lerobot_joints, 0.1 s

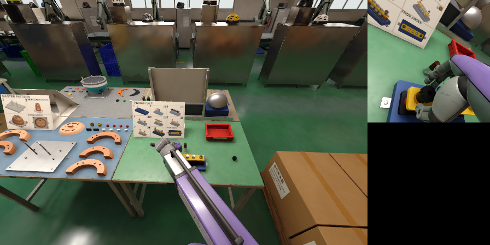R joints -40 81 106 -34 -64 66, 605 355 117, -1 -1 -100, 96 -28 -1, 40, tips 15 21 122, 21 75 123, 4 75 123, -12 75 120, -27 76 107. Torso joints 706. Base. Camera 39 187 894, 74 13 -66, 17 -98 0
{"j1.pos": -39.8, "j2.pos": 81.5, "j3.pos": 105.7, "j4.pos": -33.8, "j5.pos": -63.6, "j6.pos": 66.4, "grip.pos": 43, "thumb_x.pos": 14.9, "thumb_y.pos": 20.7, "thumb_z.pos": 121.6, "index_x.pos": 20.7, "index_y.pos": 75.4, "index_z.pos": 123.1, "middle_x.pos": 4.0, "middle_y.pos": 75.4, "middle_z.pos": 122.6, "ring_x.pos": -12.2, "ring_y.pos": 75.5, "ring_z.pos": 119.9, "little_x.pos": -27.4, "little_y.pos": 76.5, "little_z.pos": 107.4, "t1.pos": 705.9, "forward.pos": 0.0, "left.pos": 0.0, "turn_left.pos": 0.0}

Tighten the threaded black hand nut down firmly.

{"j1.pos": -34.5, "j2.pos": 80.9, "j3.pos": 71.6, "j4.pos": -15.7, "j5.pos": -46.4, "j6.pos": 26.6, "grip.pos": 43, "thumb_x.pos": 15.0, "thumb_y.pos": 20.8, "thumb_z.pos": 121.6, "index_x.pos": 20.7, "index_y.pos": 75.4, "index_z.pos": 123.1, "middle_x.pos": 4.0, "middle_y.pos": 75.1, "middle_z.pos": 122.6, "ring_x.pos": -12.2, "ring_y.pos": 75.8, "ring_z.pos": 119.9, "little_x.pos": -27.7, "little_y.pos": 77.3, "little_z.pos": 107.5, "t1.pos": 705.9, "forward.pos": 0.0, "left.pos": 0.0, "turn_left.pos": 0.0}
